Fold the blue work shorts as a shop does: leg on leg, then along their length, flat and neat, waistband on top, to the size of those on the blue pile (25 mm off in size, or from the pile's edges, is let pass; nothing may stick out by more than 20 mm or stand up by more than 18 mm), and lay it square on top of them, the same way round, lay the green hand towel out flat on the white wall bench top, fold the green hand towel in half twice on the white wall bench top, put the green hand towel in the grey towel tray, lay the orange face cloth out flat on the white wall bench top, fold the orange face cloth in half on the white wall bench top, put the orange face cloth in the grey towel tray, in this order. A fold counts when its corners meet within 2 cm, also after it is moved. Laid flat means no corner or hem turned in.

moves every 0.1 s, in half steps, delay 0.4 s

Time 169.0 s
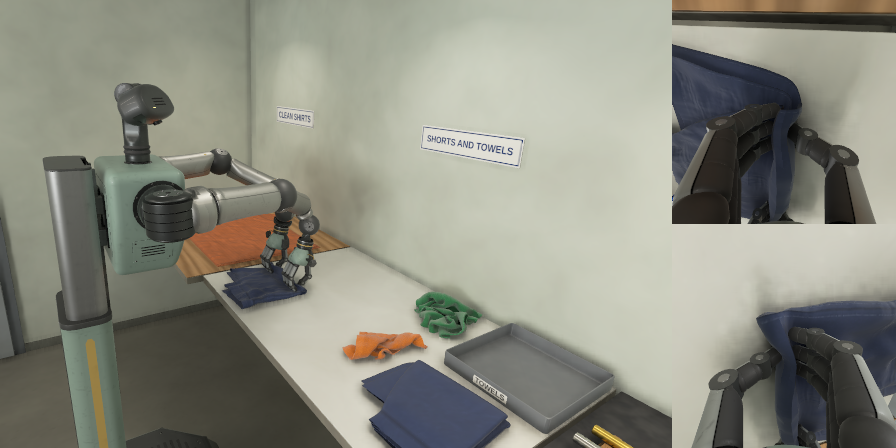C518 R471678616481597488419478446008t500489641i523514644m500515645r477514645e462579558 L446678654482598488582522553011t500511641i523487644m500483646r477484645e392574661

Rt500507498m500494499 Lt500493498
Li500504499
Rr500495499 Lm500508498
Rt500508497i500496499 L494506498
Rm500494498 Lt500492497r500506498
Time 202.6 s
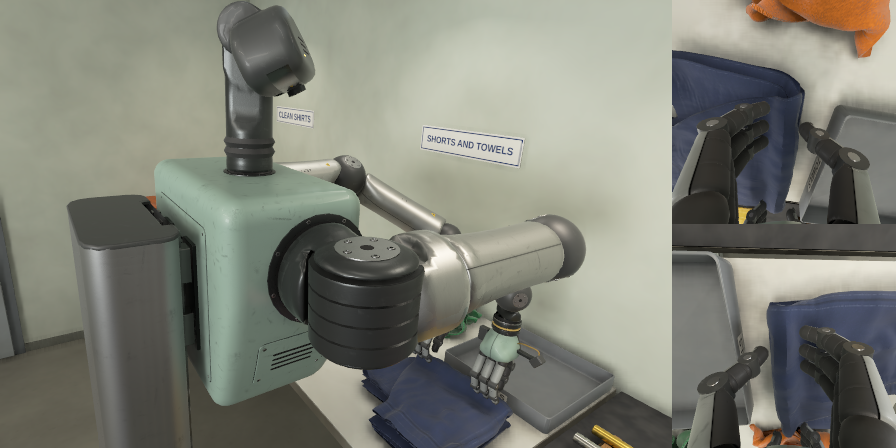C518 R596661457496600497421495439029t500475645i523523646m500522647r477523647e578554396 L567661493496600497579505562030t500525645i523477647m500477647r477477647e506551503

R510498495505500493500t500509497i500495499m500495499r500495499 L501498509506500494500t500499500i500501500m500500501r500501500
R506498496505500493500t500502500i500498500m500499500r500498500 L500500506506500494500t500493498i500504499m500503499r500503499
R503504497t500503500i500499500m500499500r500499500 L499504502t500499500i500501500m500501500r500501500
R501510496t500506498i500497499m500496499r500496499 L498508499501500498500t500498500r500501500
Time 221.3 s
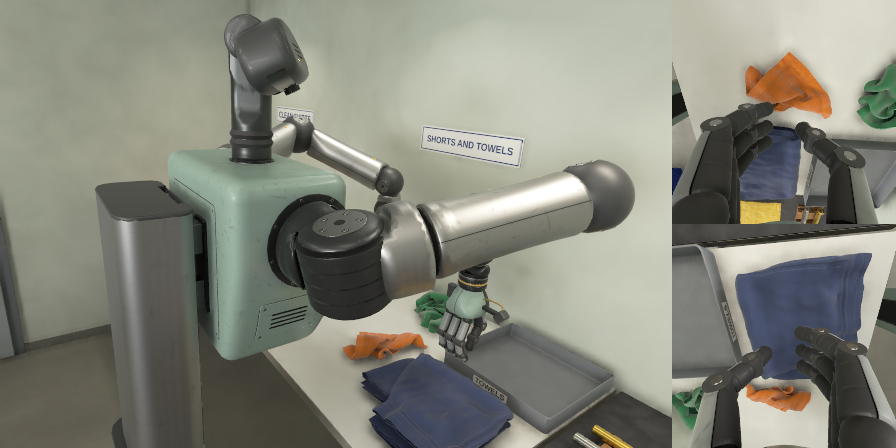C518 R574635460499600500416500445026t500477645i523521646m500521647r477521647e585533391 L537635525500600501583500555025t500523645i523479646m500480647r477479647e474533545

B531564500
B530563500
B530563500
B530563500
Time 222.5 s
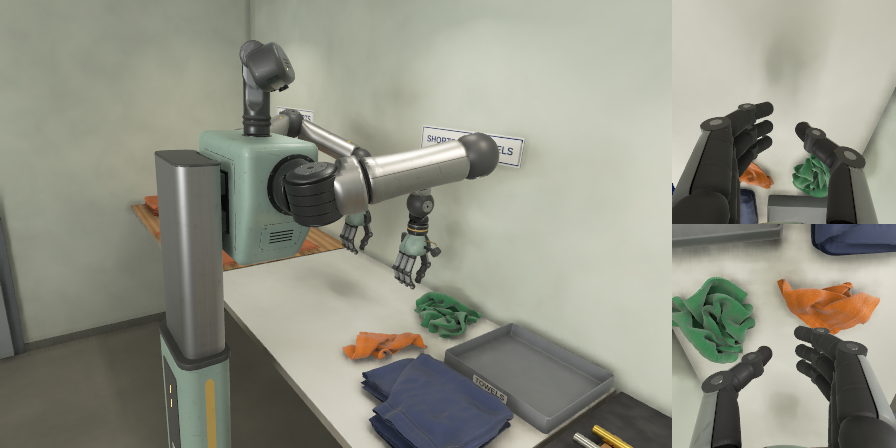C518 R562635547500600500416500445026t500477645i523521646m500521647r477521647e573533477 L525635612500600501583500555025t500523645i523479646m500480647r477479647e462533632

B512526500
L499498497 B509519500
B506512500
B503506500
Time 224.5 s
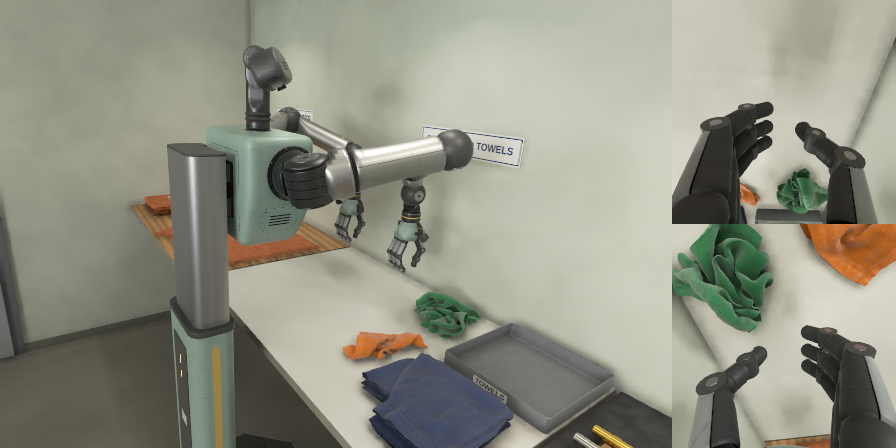C518 R565635576499600501407500462039t500471645i523528646m500528647r477528647e569535507 L521635641500600501583500555025t500523645i523479646m500480647r477479647e458533663

R540506502503534499500
R538506501502534501500
R538508501502534501500
R535508502503534499500
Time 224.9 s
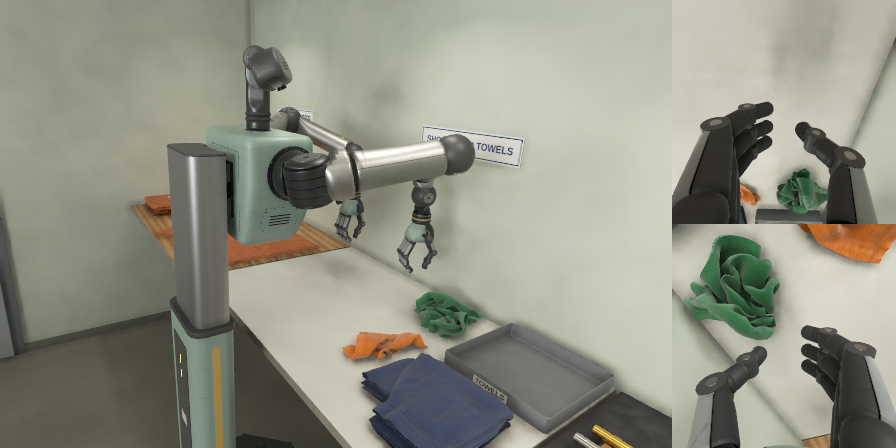C518 R573636576500600502401500484039t500471645i523528646m500528647r477528647e570537506 L521635641500600501583500555025t500523645i523479646m500480647r477479647e458533663

R535508502503534499500
R535508502503534499500
R535508502503534497500
R533512501503534497500e499510508
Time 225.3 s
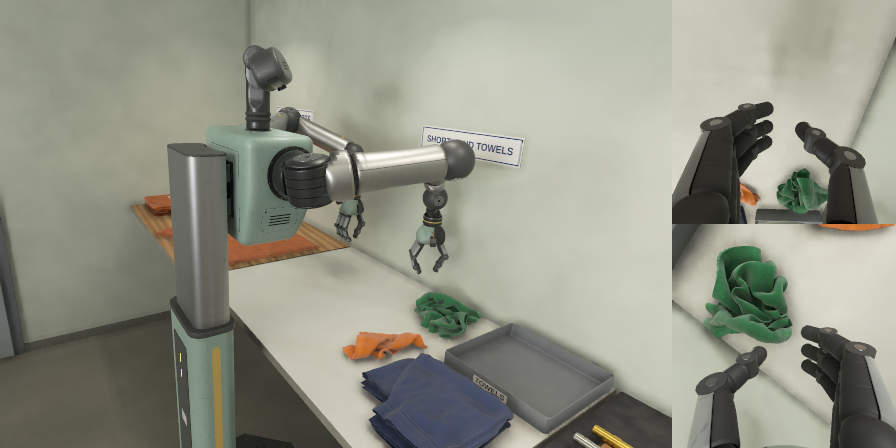C518 R583639577500600504401500513039t500471645i523528646m500528647r477528647e571541506 L521635641500600501583500555025t500523645i523479646m500480647r477479647e458533663

R533516501505532498500
R535518502506534496500
R534520500504534495500
R532522501504532495500
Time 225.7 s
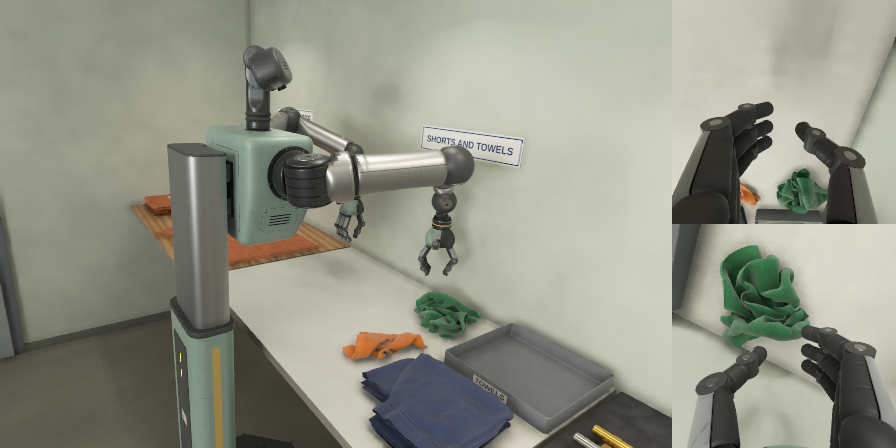C518 R590641578502600505406500535039t500471645i523528646m500528647r477528647e571543507 L521635641500600501583500555025t500523645i523479646m500480647r477479647e458533663

R531524503504532495500
R527526501503532497500
R525524501505528498500
R523520500505524498500
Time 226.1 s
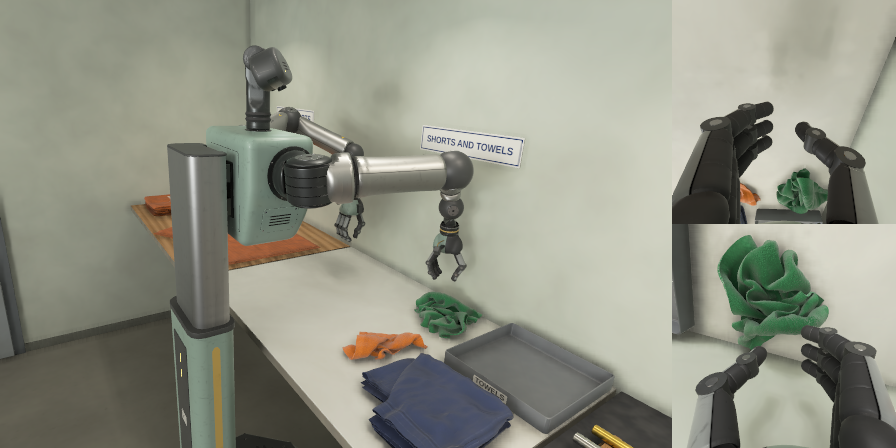C518 R599646579507600507420501560039t500471645i523528646m500528647r477528647e571548508 L521635641500600501583500555025t500523645i523479646m500480647r477479647e458533663

R522518499503522497500
R513514500501518496500
R508510501501514498500
R506506500503508499500
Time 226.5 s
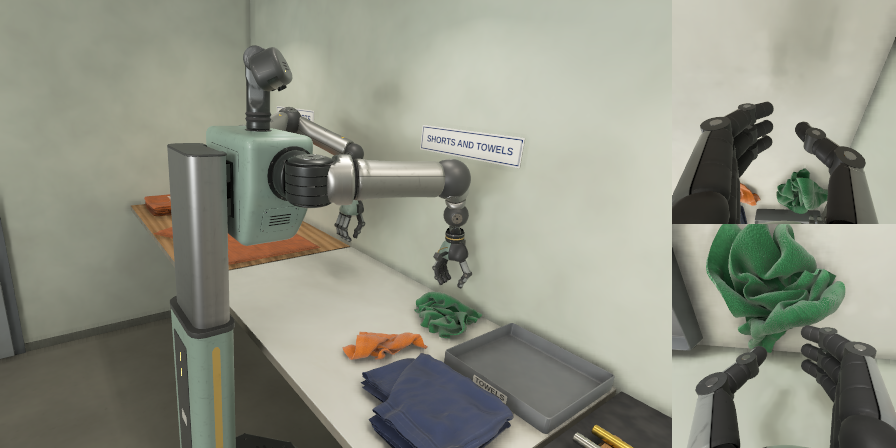C518 R605651579510599508434500575039t500471645i523528646m500528647r477528647e571552510 L521635641500600501583500555025t500523645i523479646m500480647r477479647e458533663

R503504499503504499500
hold
R499498497
hold
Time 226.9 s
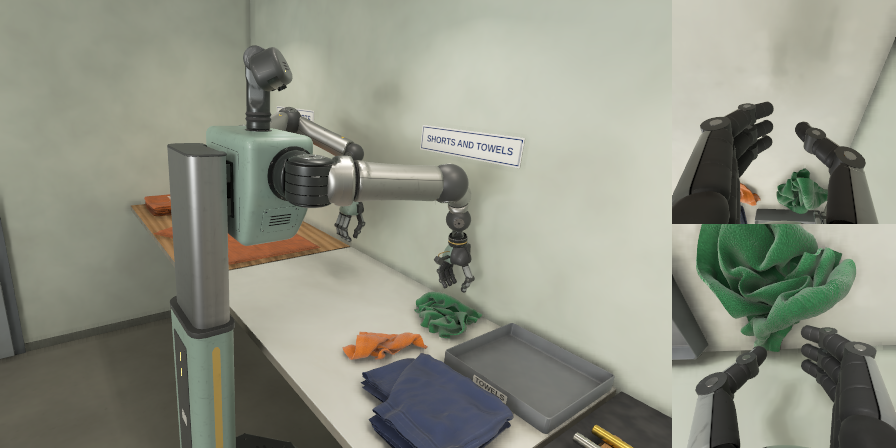C518 R609655580512599508444500583039t500471645i523528646m500528647r477528647e570556512 L521635641500600501583500555025t500523645i523479646m500480647r477479647e458533663

hold
Rt500498500i500501500m500502500r500502500
R500500500t500497500i500503500m500503500r500503500
R502500501498502499500t500497500
R503502499
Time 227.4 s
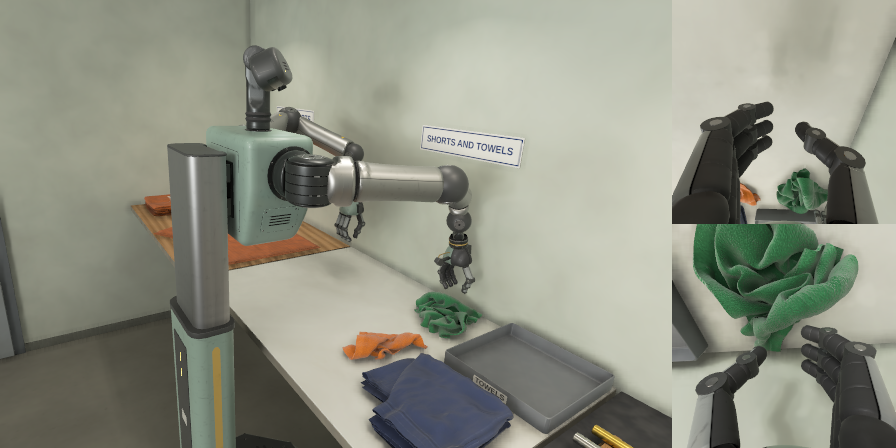C518 R609655579512599508445500583039t500471645i523528646m500528647r477528647e570556511 L521635641500600501583500555025t500523645i523479646m500480647r477479647e458533663

R504502499
R506504500
R506504502
R506504502
R506504502500502500500
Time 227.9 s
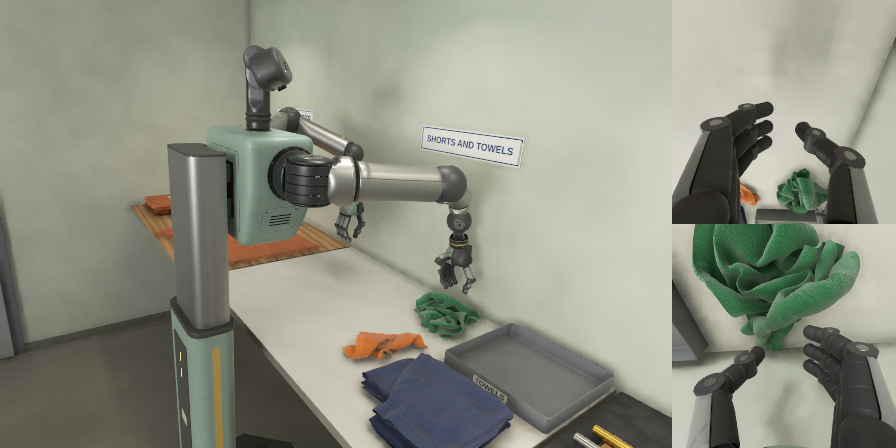C518 R610656580513599507446501584045t500468645i523531646m500530647r477530647e570556513 L521635641500600501583500555025t500523645i523479646m500480647r477479647e458533663

R506506500498502499500
R506508500
R506506500
R506506500500502500500
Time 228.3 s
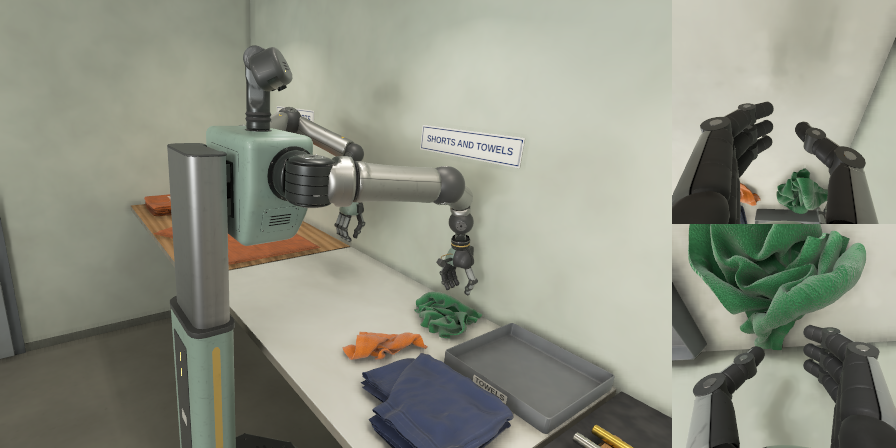C518 R612657581513599507446501584045t500468645i523531646m500531647r477531647e569558515 L521635641500600501583500555025t500523645i523479646m500480647r477479647e458533663

R504506499
R504506499
R504506501498500499500
R504506501
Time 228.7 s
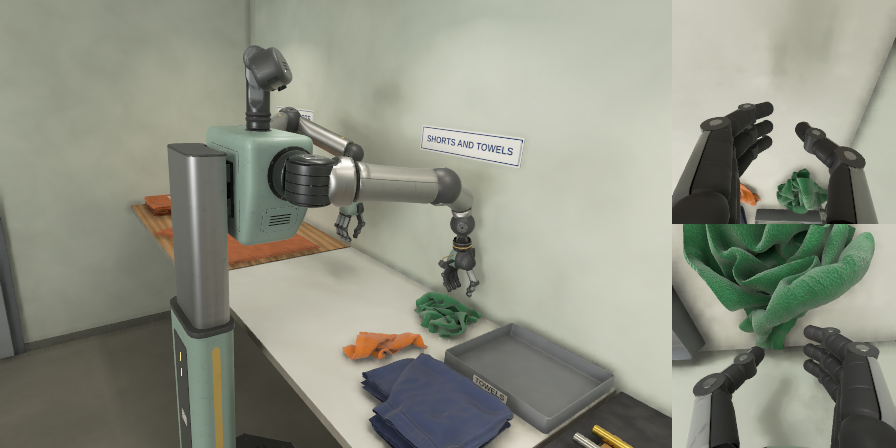C518 R614658581513599506446502584045t500468645i523531646m500531647r477531647e568559518 L521635641500600501583500555025t500523645i523479646m500480647r477479647e458533663

R503506499
R501508498500502500500
R503508499
R503508499
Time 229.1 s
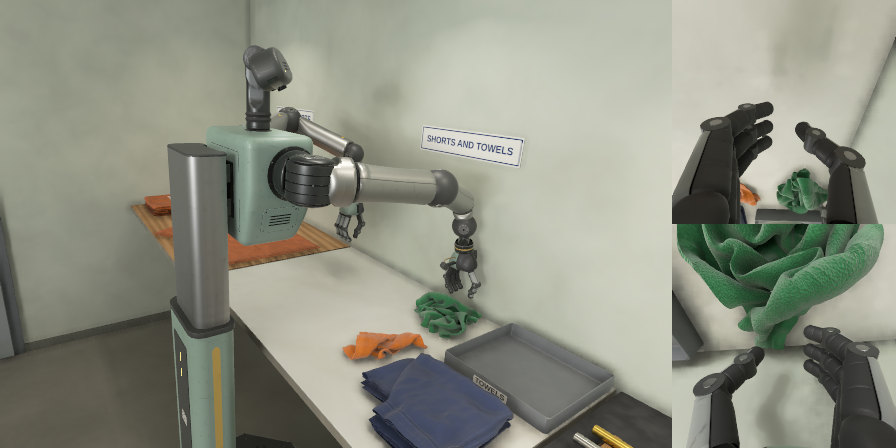C518 R615660581513599506447502585045t500468645i523531646m500531647r477531647e567560521 L521635641500600501583500555025t500523645i523479646m500480647r477479647e458533663

R501508498498500499500
R501508498
R498508499500502500500
R499508497500502500500
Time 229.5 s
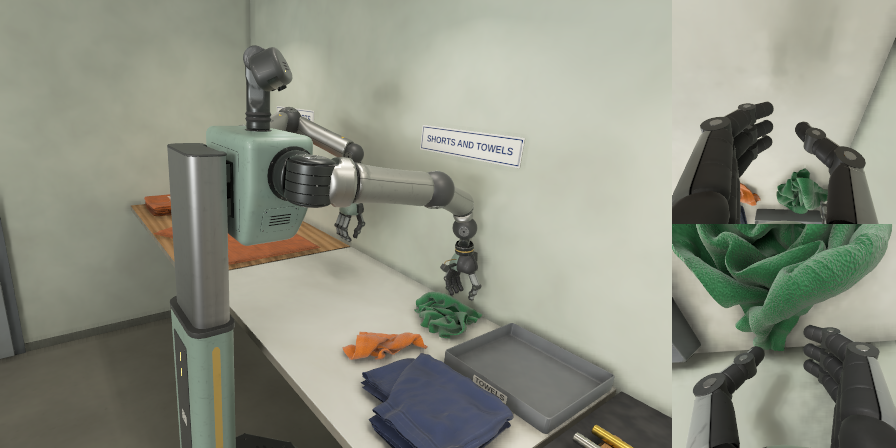C518 R616662582513599505448502585045t500468645i523531646m500531647r477531647e566562523 L521635641500600501583500555025t500523645i523479646m500480647r477479647e458533663

R499508497
R499508497
R499510497
R499510497
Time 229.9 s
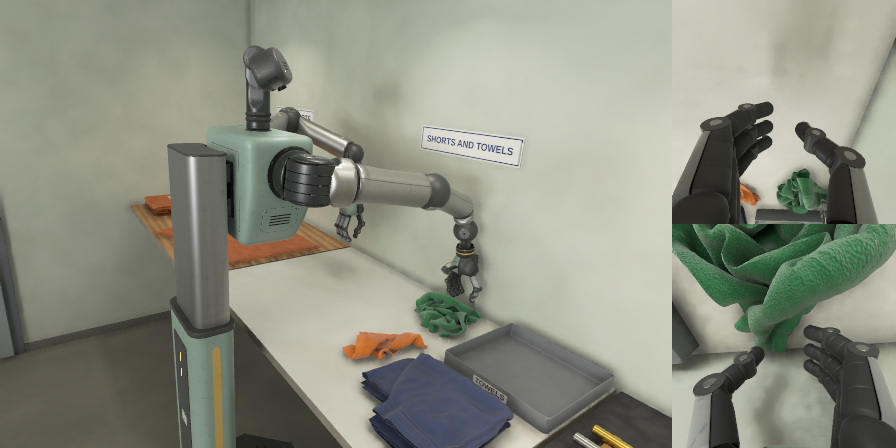C518 R617665582513599504448503585045t500468645i523531646m500531647r477531647e564564526 L521635641500600501583500555025t500523645i523479646m500480647r477479647e458533663

R497508497
R497508497
R497508497
R497508497
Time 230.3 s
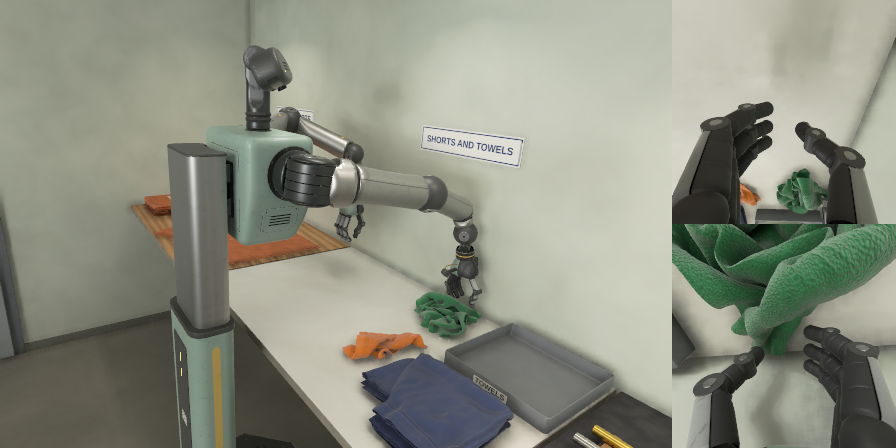C518 R618667582513599504448503586045t500468645i523531646m500531647r477531647e563566528 L521635641500600501583500555025t500523645i523479646m500480647r477479647e458533663

R497508497
R497510497
R497510497
R495508496
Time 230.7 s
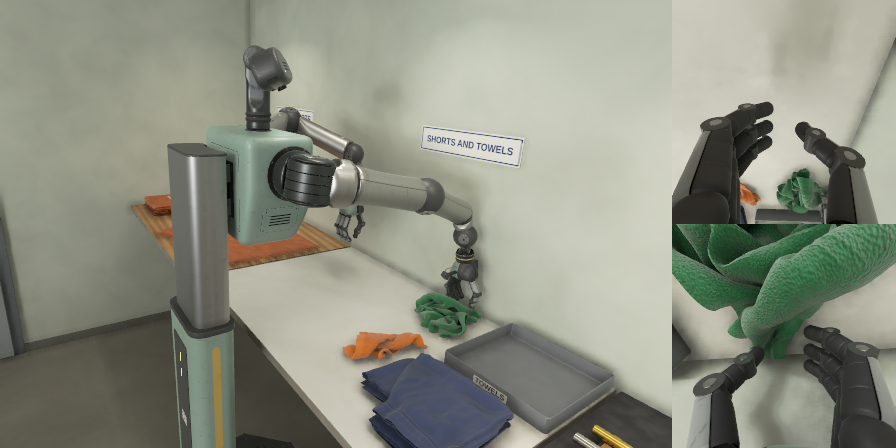C518 R618670582513599504448503586045t500468645i523531646m500531647r477531647e562568529 L521635641500600501583500555025t500523645i523479646m500480647r477479647e458533663

R495508496
R498508495
R497508497
R495506496
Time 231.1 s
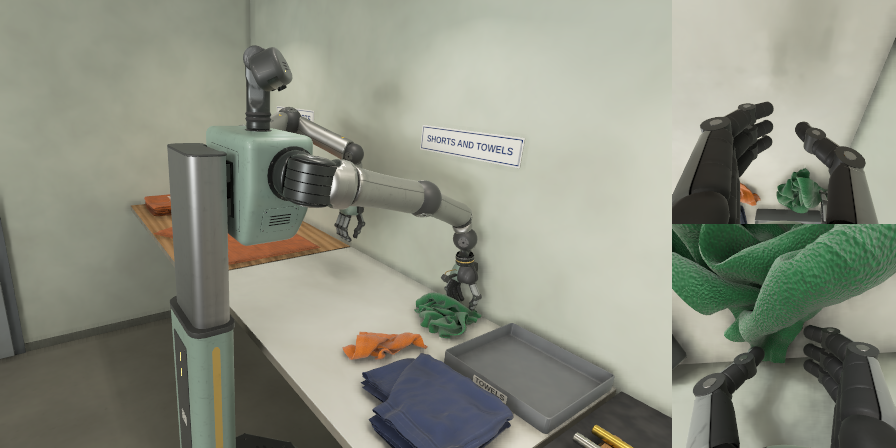C518 R618672583513599504448503586045t500468645i523531646m500531647r477531647e560570531 L521635641500600501583500555025t500523645i523479646m500480647r477479647e458533663

R493506495
R496502494
hold
hold
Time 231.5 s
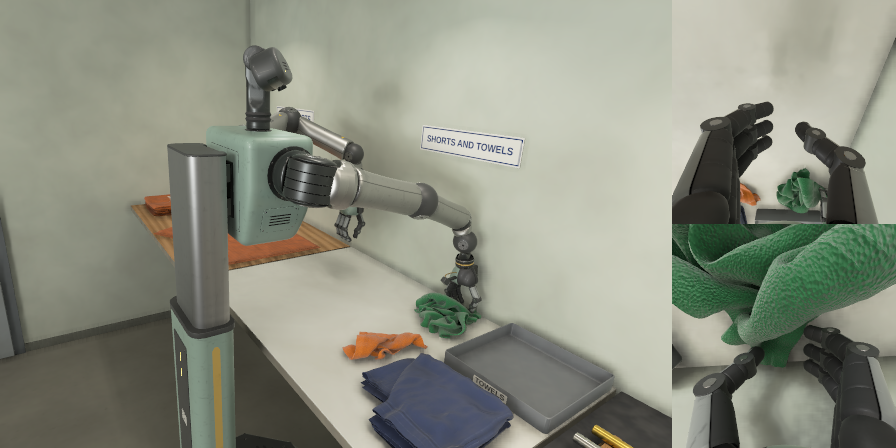C518 R618675583513599504448503586045t500468645i523531646m500531647r477531647e558572533 L521635641500600501583500555025t500523645i523479646m500480647r477479647e458533663

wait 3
R495500496
R495502496
R495504496
R496502494
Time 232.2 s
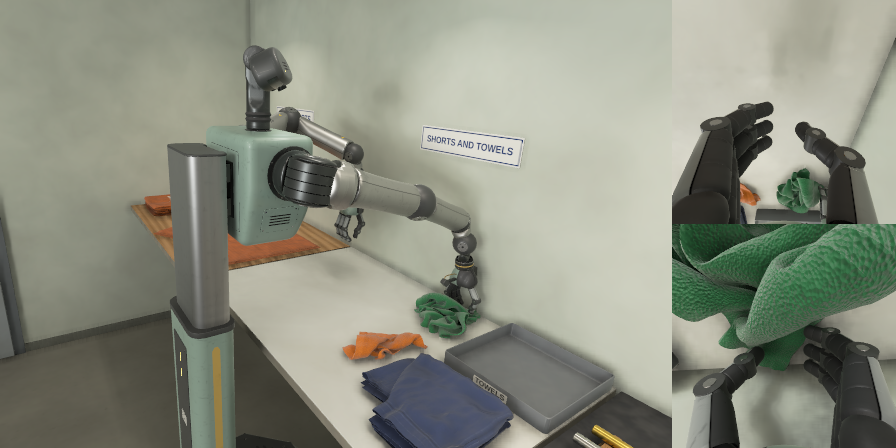C518 R618676583513599504448503586045t500468645i523531646m500531647r477531647e558573533 L521635641500600501583500555025t500523645i523479646m500480647r477479647e458533663

R496502494
R496502494
R495504496
R496504494t500499500
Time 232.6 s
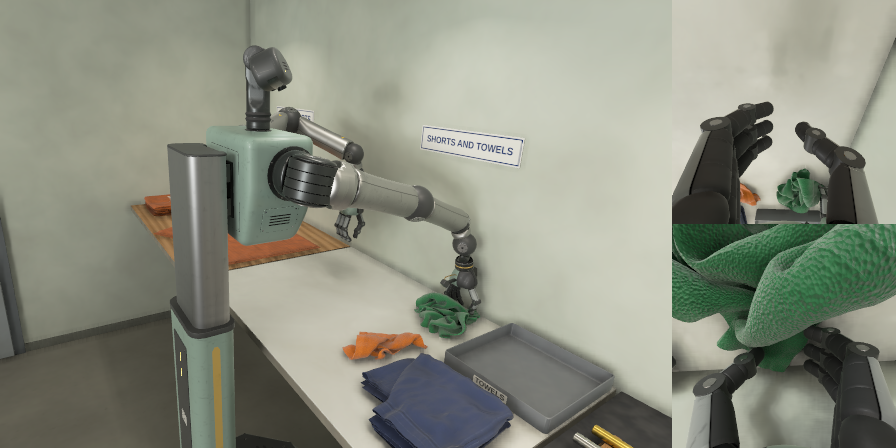C518 R618677583513599504448503585045t500468645i523531646m500531647r477531647e557575535 L521635641500600501583500555025t500523645i523479646m500480647r477479647e458533663

hold
Ri500501501
hold
R496502494i500502501
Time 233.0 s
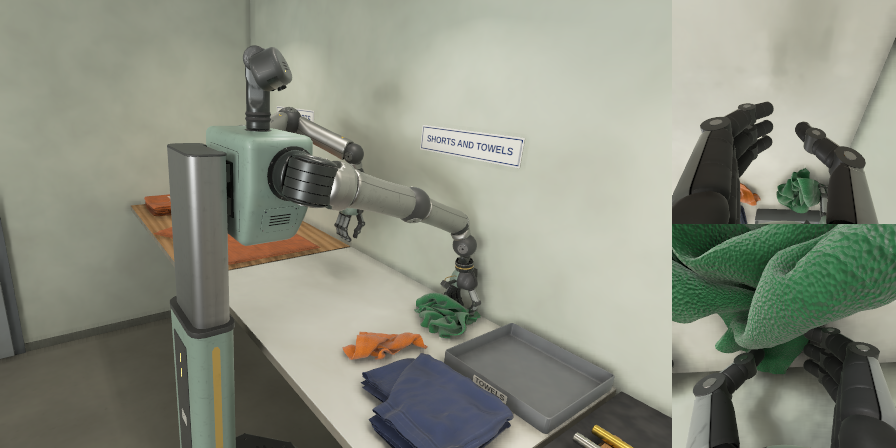C518 R618678583512599504448503585045t500468645i523530646m500531647r477531647e555576536 L521635641500600501583500555025t500523645i523479646m500480647r477479647e458533663

hold
Ri500502501
hold
Ri500502502
Rt500502500i500500501m500498500r500498500
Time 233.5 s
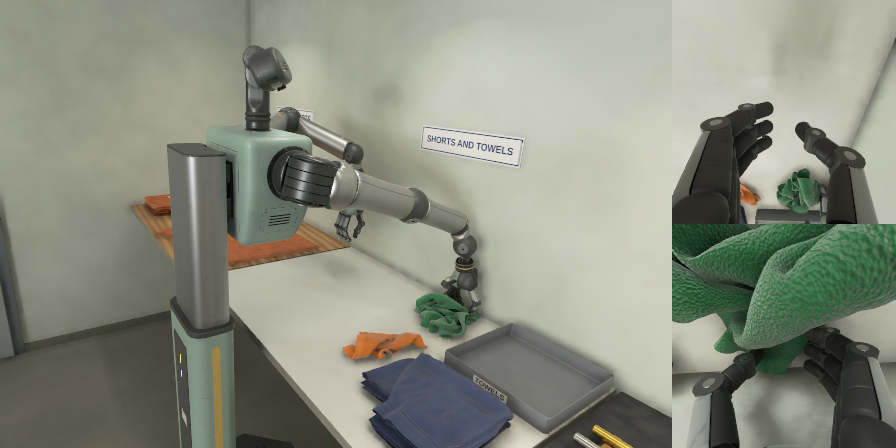C518 R619678583512599504448503586046t500467645i523530646m500531647r477531647e554577538 L521635641500600501583500555025t500523645i523479646m500480647r477479647e458533663

R496502492t500503500
Rt500508498i500497499m500496499r500496499
R497502490t500514497i500493499m500493499r500493499
R498502489t500518495i500490498m500490498r500490498
Rt500516495i500490499m500491498r500491498
R497500490t500511497i500491500m500492499r500492499
R497500490t500505499
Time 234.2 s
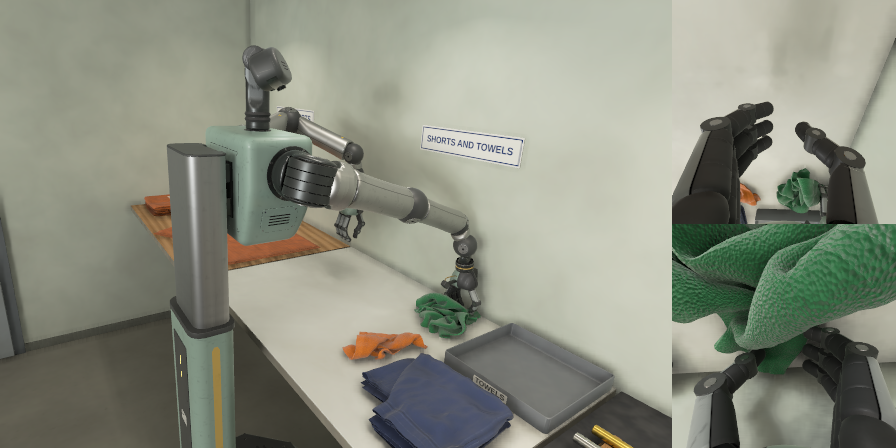C518 R619678583512599504448503585039t500472644i523529646m500528646r477528646e554577537 L521635641500600501583500555025t500523645i523479646m500480647r477479647e458533663

R497500490t500500502
R497502490t500488505i500505502m500504502r500504502
R495496496i500507503r500505502
Ri500508503
